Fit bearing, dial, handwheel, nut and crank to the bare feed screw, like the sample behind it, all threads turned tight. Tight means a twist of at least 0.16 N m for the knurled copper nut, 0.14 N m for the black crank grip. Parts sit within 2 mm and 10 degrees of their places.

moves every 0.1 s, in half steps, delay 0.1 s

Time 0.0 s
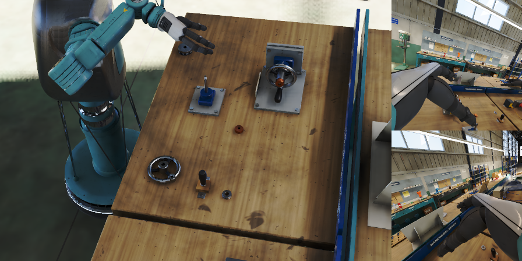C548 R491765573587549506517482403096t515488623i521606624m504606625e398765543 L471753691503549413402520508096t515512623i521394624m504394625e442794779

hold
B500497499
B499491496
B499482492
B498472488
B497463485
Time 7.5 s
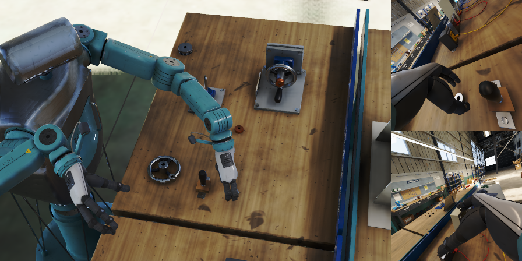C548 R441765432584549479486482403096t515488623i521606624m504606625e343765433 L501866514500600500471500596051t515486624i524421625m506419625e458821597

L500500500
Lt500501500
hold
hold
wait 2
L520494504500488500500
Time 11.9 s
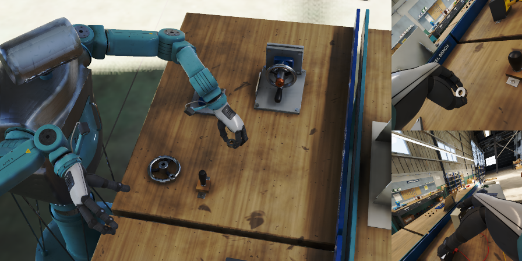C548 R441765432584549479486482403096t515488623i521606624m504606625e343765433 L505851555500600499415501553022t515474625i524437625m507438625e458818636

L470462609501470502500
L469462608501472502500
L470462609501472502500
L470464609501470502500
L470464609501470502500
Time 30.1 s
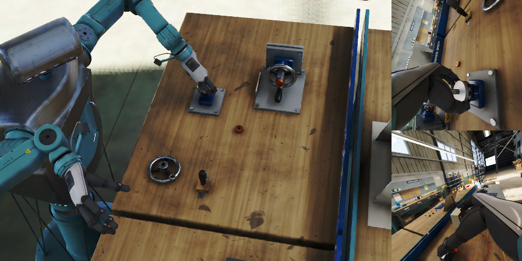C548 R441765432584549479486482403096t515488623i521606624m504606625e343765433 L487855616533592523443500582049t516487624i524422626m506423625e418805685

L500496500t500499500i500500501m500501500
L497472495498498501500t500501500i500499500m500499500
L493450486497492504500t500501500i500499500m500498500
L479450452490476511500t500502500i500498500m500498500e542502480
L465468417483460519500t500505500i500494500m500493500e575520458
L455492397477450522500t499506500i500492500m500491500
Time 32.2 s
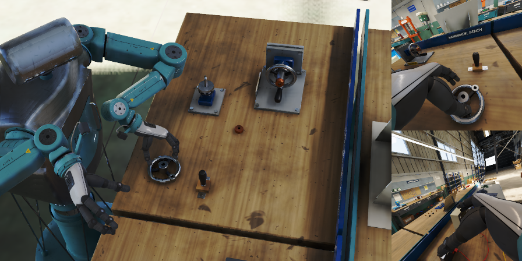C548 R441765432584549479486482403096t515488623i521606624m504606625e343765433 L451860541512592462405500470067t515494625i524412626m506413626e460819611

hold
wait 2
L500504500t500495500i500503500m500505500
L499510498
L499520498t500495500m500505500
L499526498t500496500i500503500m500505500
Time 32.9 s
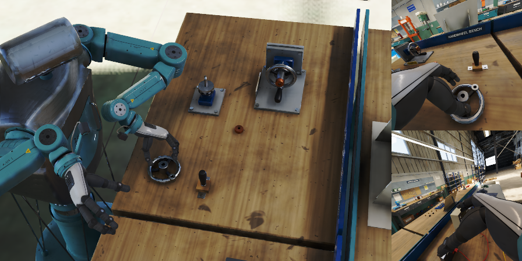C548 R441765432584549479486482403096t515488623i521606624m504606625e343765433 L451861541512592462405500470059t515490625i524415626m506417626e460821611

L500526500t500496500m500505500
L500522500t500496500i500503500m500505500
L500514500t500496500i500504500m500506500
L500508500t500496500i500504500m500506500
Lt500496500i500505500m500506500
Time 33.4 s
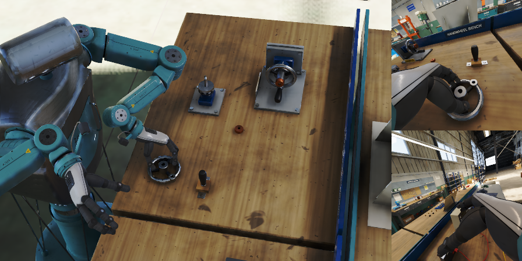C548 R441765432584549479486482403096t515488623i521606624m504606625e343765433 L450866541512592462405500470047t515485625i524419626m506425626e459823612

Lt500496500i500506500m500506500
Lt500496500i500506500m500506500
Lt500496500i500507500m500506500
Lt500496500i500507500m500506500
Lt500495500i500507500m500501500
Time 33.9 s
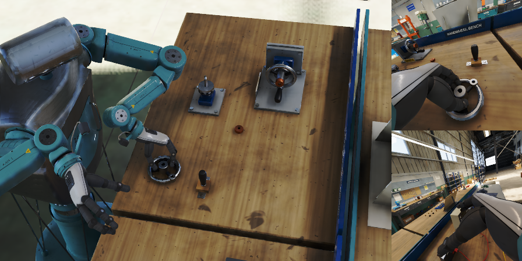C548 R441765432584549479486482403096t515488623i521606624m504606625e343765433 L451867541512592462405500470033t516479625i524429626m506433626e459823612

Lt499495500i500507499m500500499
Lt499495500i500507500
Lt500495499i499504499m500505498
Lt501487496i498508497m500510497
L500496500t502483495i498510496m500511496
L501474502i499509497m500509497
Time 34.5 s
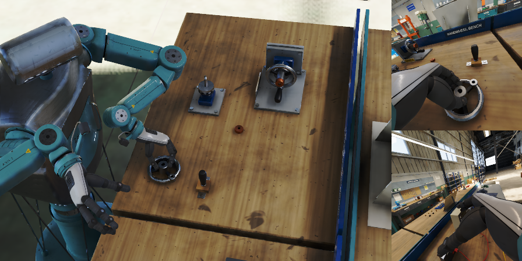C548 R441765432584549479486482403096t515488623i521606624m504606625e343765433 L450867541512592462404500470025t515475624i524435625m507435625e459823612

L508448507498496501500t502481495i499510498m499510497e510472502
L524428522497488499500t502479494i499511497m499511496e515450513
L543418539499478498500t503477493i498512497m499512496e517428527
L556422553500472500500t503475492i498512496m500512495e513420541
L564434560500468500500e507426552
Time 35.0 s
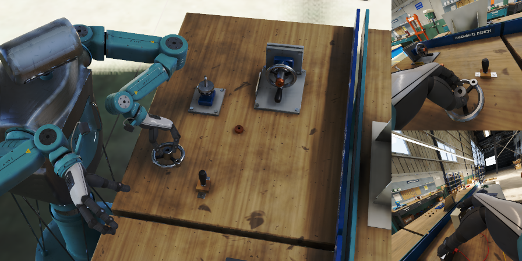C548 R441765432584549479486482403096t515488623i521606624m504606625e343765433 L459850548517592464409500458024t515475624i524435626m506436626e463810617

L568442563500466500500e502436555
L568442563500464500500e497440555
L565444567502466499500e492430553
L559448574502468499500e484416559
L552452582500470500500e474416566
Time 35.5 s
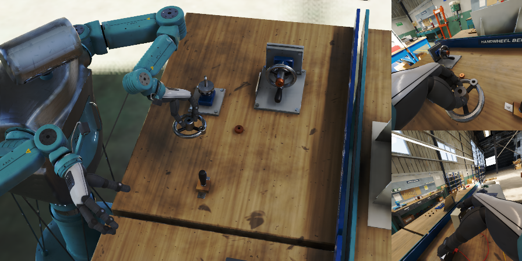C548 R441765432584549479486482403096t515488623i521606624m504606625e343766433 L476837566527592471426500432024t515475624i524436626m506436626e461792632

L545456589500474500500e465426574
L533464597500478500500e460454579
L524472602500482500500e458482584
L517480605502484499500e454502589
L510484606501488497500e445512590
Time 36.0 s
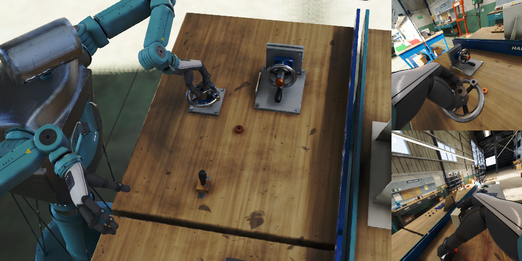C548 R441765432584549479486482403096t515488623i521606624m504606625e343765433 L485829592532592476441499419024t515475624i524436626m506436626e450782654

L503486605502490499500e439516586
L503488598500490500500e437516577
L503494581500492500500e446520559
L502500559500494500500e459516539
L500506533e475510523
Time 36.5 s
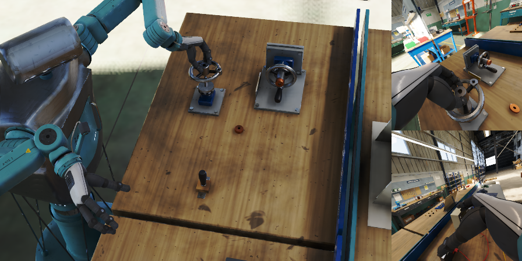C548 R441765432584549479486482403096t515488623i521606624m504606625e343765433 L486827615533592479447499415024t515475624i524436626m506436626e436787673

L500506513
L499504503
hold
hold
hold
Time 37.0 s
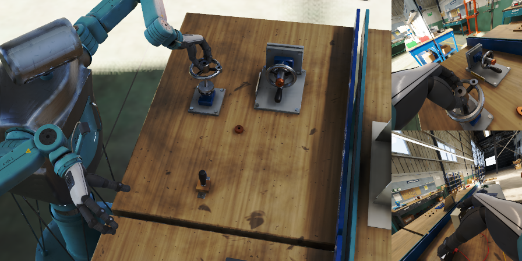C548 R441765432584549479486482403096t515488623i521606624m504606625e343765433 L487829617534592479448500415024t515475624i524436626m506436626e435788674

hold
L500514500t504476492
L501530502
L500534504
L499528503
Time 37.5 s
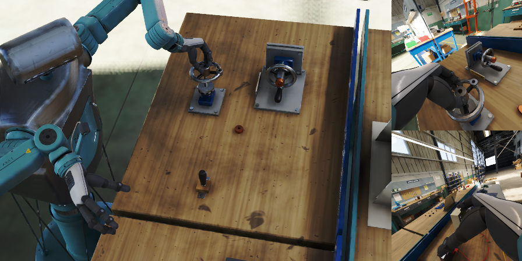C548 R441765432584549479486482403096t515488623i521606624m504606625e343765433 L487834617534592479448500415024t516475624i524435626m506436626e435790674

L498528501
L497534499
L497550499
L500554500
L500534500
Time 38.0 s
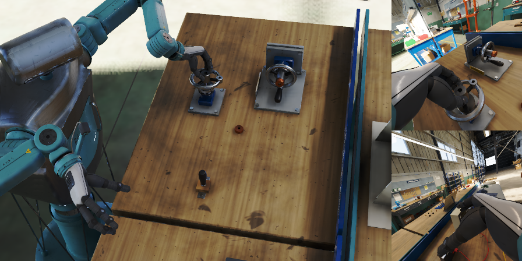C548 R441765432584549479486482403096t515488623i521606624m504606625e343765433 L487843617534592479448500415024t519476624i524437625m506437625e436793674

L499524503t499475493i498510497m500509497
L501512502
hold
hold
hold
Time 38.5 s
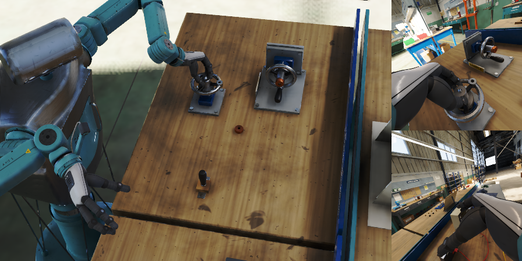C548 R441765432584549479486482403096t515488623i521606624m504606625e343765433 L487847617533592479447499415024t517476624i524436625m507436625e436795674

L501498502t500480494i499508497m499508497
L501492502t500493499i500503499m500503499
L504468498502502499500t500501500i500499500m500499500e498482501
L512448488504502503500t500501500i500499500e512472488
L534458455508506512500t501501500i500497500m500498500e547466453
L556488422512512521500t500504500i500494500m500494500e577472415
L573510403516514524500t499508500i500489500m500488500e585474391
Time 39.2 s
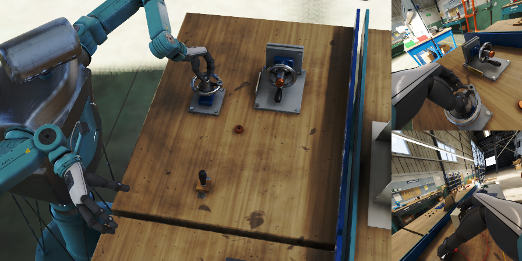C548 R441765432584549478486482403096t515488623i521606624m504606625e343765433 L491840611528594481445500417028t517478625i524434625m506434626e445788664

L574528400518514525500t499511500i500486501m500485500
L572536399520514524500t499507500i500489500
L569544403519514522500
L561560418515512517500
L546578438510510513500
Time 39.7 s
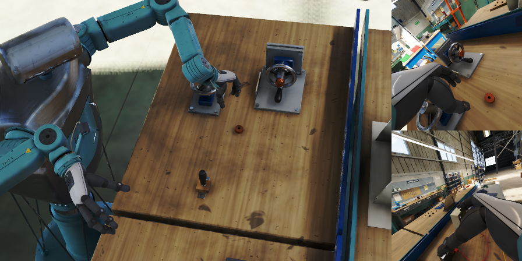C548 R441765432584549478486482403096t515488623i521606624m504606625e343765433 L509848585505600496435500424054t516487625i524419625m507418626e461790631

L525580468505506506500e515540442
L508570489503504501500e506530475
L500548500
L501526502
hold
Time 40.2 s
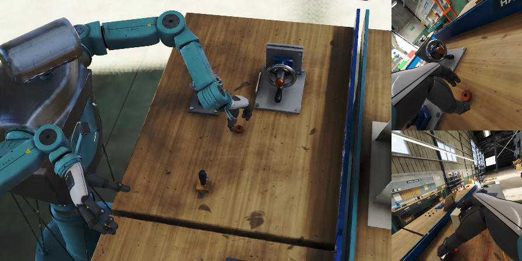C548 R441765432584549479486482403096t515488623i521606624m504606625e343765433 L514864579500600500432500427054t516488625i524419625m507418626e463797623

hold
hold
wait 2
L498510501t500493500i499505500m500505500
L498520501
L498524501i500505500m500506500
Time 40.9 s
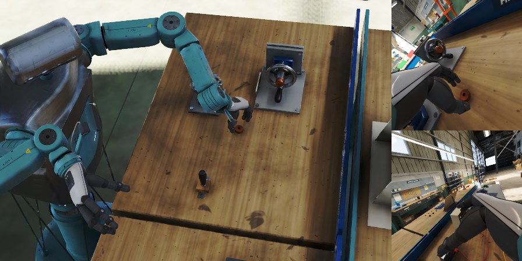C548 R441765432584549479486482403096t515488623i521606624m504606625e343765433 L513867579501600500432500427049t516485625i524421625m507421626e463799623

L500522500t500495500i500505500m500506500
L499516498t499496500i500505500m500506500
L499510498t499496500i500505500m500506500
L500504500t500495500i500505500m500506500
Lt500495500i500505500m500506500
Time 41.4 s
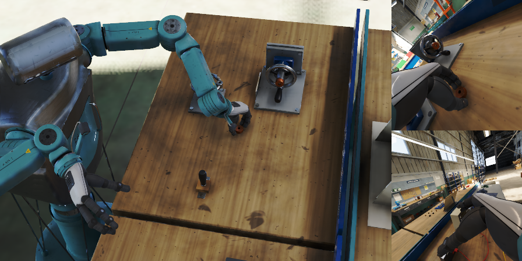C548 R441765432584549479486482403096t515488623i521606624m504606625e343765433 L513871579501600500432500427033t515478625i524429625m506430626e463801623

Lt500495500i500505500m500506500
Lt500494500i500505500m500506500
Lt500499499i500505500m500501499
Lt500497499i500501500m500502499
Lt501490498i499502499m500505498
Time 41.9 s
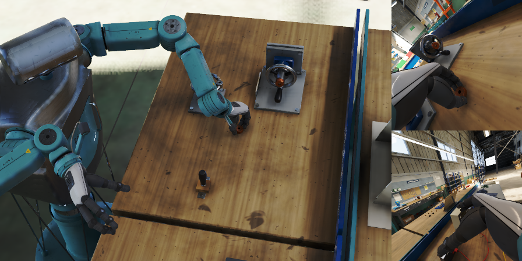C548 R441765432584549479486482403096t515488623i521606624m504606625e343765433 L513871579501600500432500427025t515475625i524435626m507435626e463801623

Lt501484496i499504498m500507497
L500496500t501486497
L500474500
L500446500i499505499m499507498
L498418501500498500500e497452508
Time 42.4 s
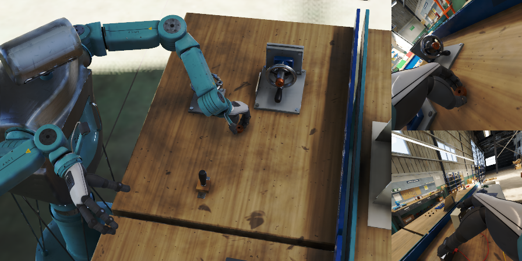C548 R441765432584549479486482403096t515488623i521606624m504606625e343765433 L514867579501600500432500427023t515473625i524434625m507435625e463798624

L494404507501494502500t501486496i499506498m499508497
L481404525501480502500t501485496i499507498m500509497
L467418547500462500500t501484495i499508498
L454436566500448500500e486450536
L444454578501438502500e481440535
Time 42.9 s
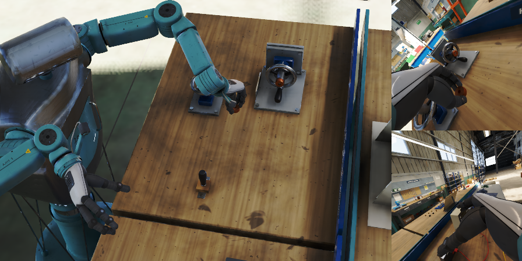C548 R441765432584549479486482403096t515488623i521606624m504606625e343765433 L509845586501600499447500415022t516472624i523434625m506435626e461786630

Re502502499 L440462584501432502500e475434536
L438464585501430502500e471434536
L440466584500432500500e467438538
L444468578500436500500e464444537
L453476564501448502500e471466536
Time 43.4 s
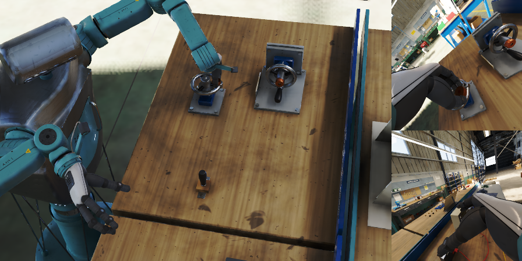C548 R441765432584549479486482403096t515488623i521606624m504606625e343766433 L493835607501600499503499400022t516472624i523435625m507435626e453769640

L466484549501460502500e480486532
L481498529501476502500
L493506512
L497508504
hold
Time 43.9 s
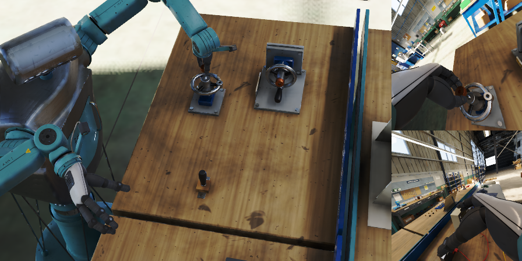C548 R441765432584549479486482403096t515488623i521606624m504606625e343766433 L487833616500600500527500404022t516472624i523435625m507435626e450768645

L500500500500498500500
hold
Lt500484495
hold
hold
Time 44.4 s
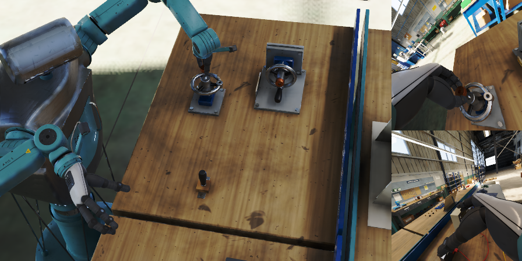C548 R441765432584549479486482403096t515488623i521606624m504606625e343766433 L487833616500600500528500404022t515472624i523435625m507435626e450768645

L501514497t500481495i499509498m499511496
L502528495t501480494
L500530496
L499524498i499509497
L500518500
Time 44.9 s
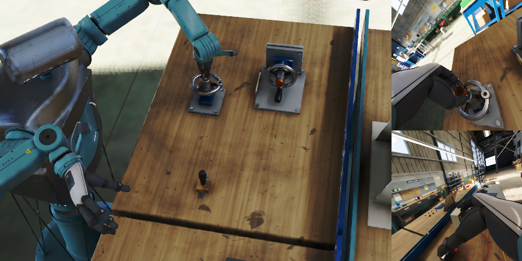C548 R441765432584549479486482403096t515488623i521606624m504606625e343766433 L487838616500600500528500404022t515472624i524435625m506435626e452771644

L500516500500504500500
L500510500500516500500
L500504500500534500500
L500502500500568500500
L500502500500600500500e470488545
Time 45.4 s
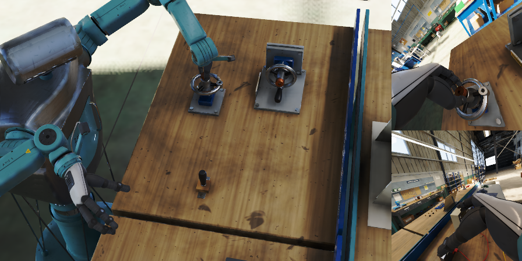C548 R441765432584549479486482403096t515488623i521606624m504606625e343766433 L487841616500600500511500401022t515472624i524435625m506436626e450771647

L500502500500614500500
L500502500498618501500e452524585
L500502500498618501500e443556603
L500502500498618501500e433580605
L500502500500618500500
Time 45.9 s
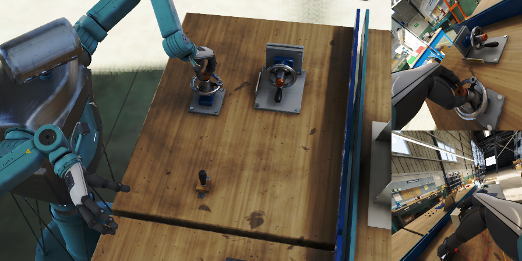C548 R441765432584549479486482403096t515488623i521606624m504606625e343766433 L487841616500600500420500440022t515472624i524435625m506436626e437779669

L500502500499616498500
L500502500498612501500
L500502500498606501500
L500502500498598501500
L500502500498594501500
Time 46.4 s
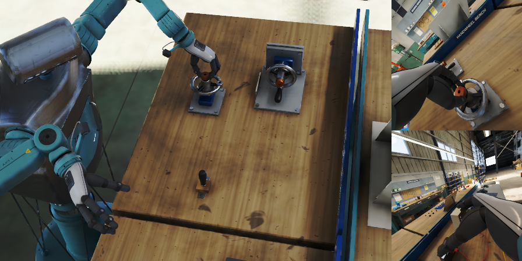C548 R441765432584549479486482403096t515488623i521606624m504606625e343766433 L487841616500600500407500536022t515472624i524435625m506436626e420793684

L502502499498592501500
L502502499500592500500
L500502500500594500500
L500502500500600500500
L500502500500610500500
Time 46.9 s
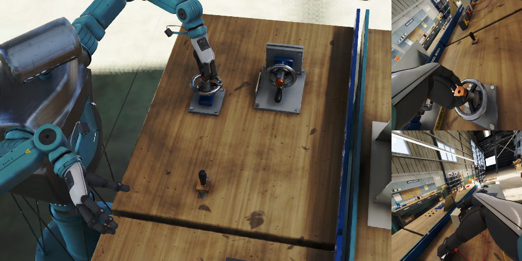C548 R441765432584549479486482403096t515488623i521606624m504606625e343766433 L487841616500600500464500593022t515472624i524435625m506436626e426792681

L500502500500616500500
L499502498500618500500
L499502498502620499500
L500502500502620499500e576492417
L498500501503618501500e566484415
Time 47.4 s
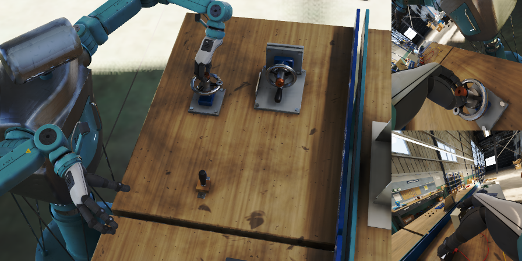C548 R441765432584549478486482403096t515488623i521606624m504606625e343765433 L487841616500600499563500578022t515472624i524435625m506436626e446790663

L498498501503618501500
L498496501502620499500e542484429
L498494501502618499500e527470441
L498494501504604498500e516464455
L500494500504580498500
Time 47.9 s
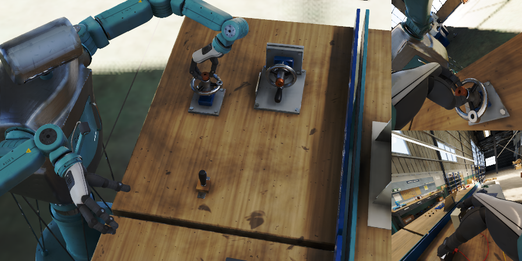C548 R441765432584549478486482403096t515488623i521606624m504606625e343766433 L487841616500600499599500484022t516473624i524435625m506436626e455784647

L499494503502550499500e502478486
L499494503502522499500
hold
hold
Lt500481495
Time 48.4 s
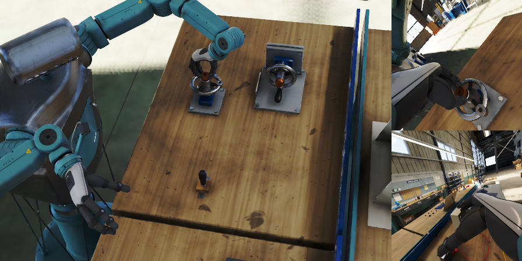C548 R441765432584549479486482403096t515488623i521606624m504606625e343766433 L487841616500600500589500455022t516473624i524435625m506436626e455782645

L500498500t500491498i499504499m500505498
L500500500502496499500t501500500i500499500m500499500
L500500500500480500500t500501500
L500500500500458500500t500501500i500498500m500498500
L501500502499426498500t500501500i500498500m500498500
L500502500499400498500t500503500i500497500m500497500e485512538
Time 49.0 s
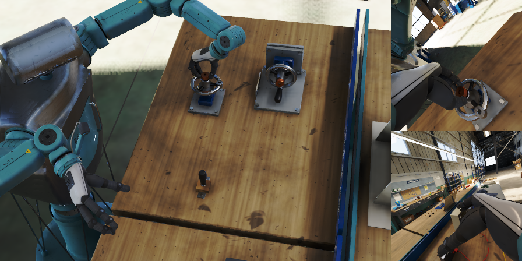C548 R441765432584549479486482403096t515488623i521606624m504606625e343766433 L487841616500600500597500475027t515475625i524433625m506434626e455783647

L500502500500386500500t500504499i500496500m500495499
L500500500500384500500t500502499i500497500e464504564
L500500500500384500500
L500498500500384500500e439502580
L498500501498384501500m501500500
